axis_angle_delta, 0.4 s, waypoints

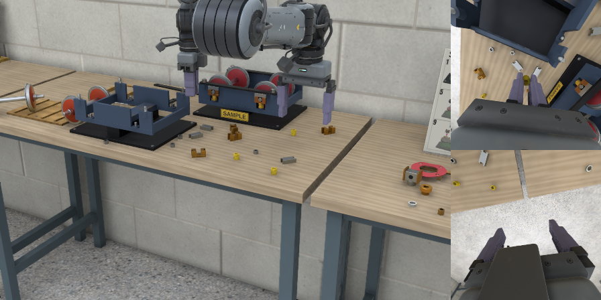R 160 -246 210, 0 0 -100, 0 -100 0, 94. L 400 198 136, 0 0 -100, 98 20 0, 15. Base. Camera -992 -671 638, 81 44 -39, 48 -88 0

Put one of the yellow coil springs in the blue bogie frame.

right position: 0.0 0.0 0.0
left position: 4.2 9.1 1.3; rotation: -0.01 0.01 -1.00 10.1; gripper: 1.2
